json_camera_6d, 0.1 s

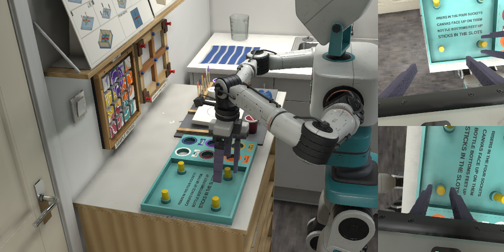R 133 145 1596, -1 95 30, -95 -10 29, 45. L 100 116 1380, -3 86 51, 26 -48 83, 128. Base. Camera 953, -6 -87 -48
{"right": {"position": [0.133, 0.145, 1.596], "rotation": [-0.302, 0.289, -0.908, -0.953, -0.097, 0.286], "gripper": 0.045}, "left": {"position": [0.100, 0.116, 1.380], "rotation": [-0.964, -0.158, 0.212, 0.262, -0.484, 0.835], "gripper": 0.128}, "base": [0.000, 0.000, 0.000]}

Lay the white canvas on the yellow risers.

{"right": {"position": [0.133, 0.110, 1.606], "rotation": [-0.366, 0.291, -0.884, -0.931, -0.121, 0.345], "gripper": 0.064}, "left": {"position": [0.101, 0.093, 1.414], "rotation": [-0.965, -0.152, 0.212, 0.261, -0.514, 0.817], "gripper": 0.088}, "base": [0.000, 0.000, 0.000]}
